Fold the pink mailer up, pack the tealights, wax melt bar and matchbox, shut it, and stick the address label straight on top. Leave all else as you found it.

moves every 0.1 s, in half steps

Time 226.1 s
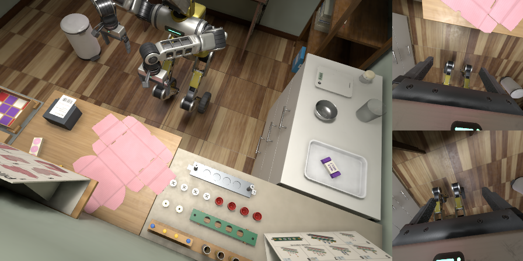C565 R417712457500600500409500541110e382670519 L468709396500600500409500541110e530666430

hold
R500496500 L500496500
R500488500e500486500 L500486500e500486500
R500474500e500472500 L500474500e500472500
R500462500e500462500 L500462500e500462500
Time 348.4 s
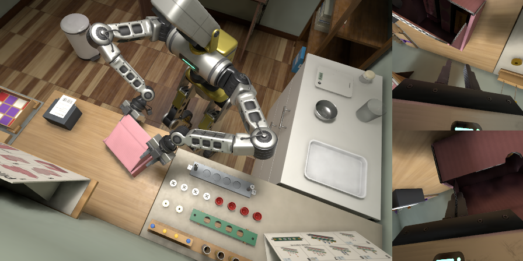C565 R424738358437548439567494426002e416663424 L460724316432571480561540432030e566667316

L453530496550516499500e463520491
L453534499552516497500e459546486
L457540501549516498500
L461552501533514500500
L467562503518508502500
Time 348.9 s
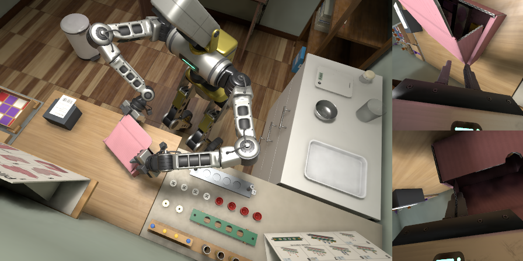C565 R424738358437548439567494426002e416663424 L448735315433572517554563444030e556678313

L482554503
L494536501503500499500
L504532505
L511540509
L511542509
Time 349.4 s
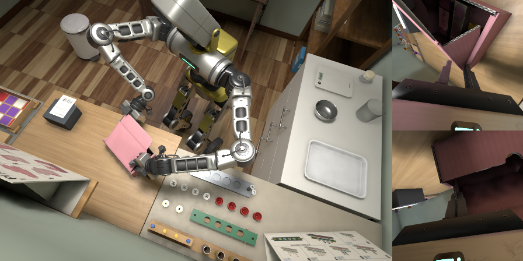C565 R424738358437548439567494426002e416663424 L446741315430570518552566446030e553683313

L511542509
L511542509
hold
R499500497500500500528
hold
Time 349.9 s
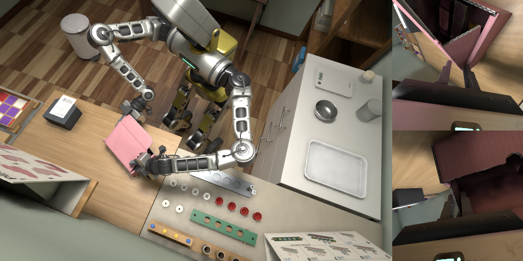C565 R424738358436548439567495426029e416664423 L446741316430569518551566446029e554684313

hold
R498500499
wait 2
R502500501
R513490513
R527480524
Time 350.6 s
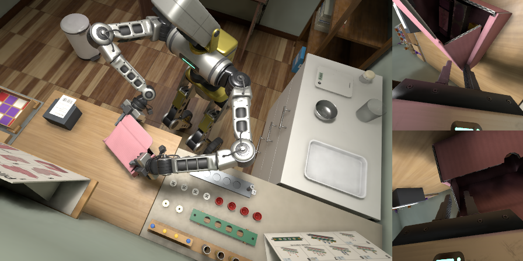C565 R425737360437548439567494426030e416663424 L446741316430569518551566445029e554684313

R533474530
R529474533501500498500e505476508
R496474543507500493500e487462546
R465470551516500486500e471450593
R466456550527498477500e479434619
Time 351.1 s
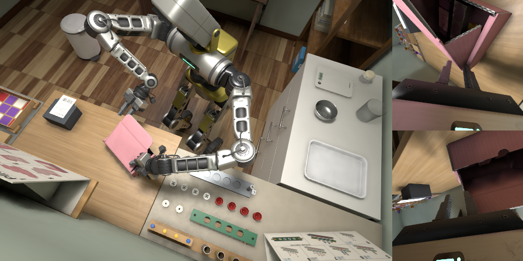C565 R427729371439554442567495426030e413655434 L446741316430569518551566445029e554684313

R494442536536498466500e499428613
R520434517539498461500e516436583
R536440499539496461500e523454543
R548462476539496461500e521476490
R556486457542496460500e518496442
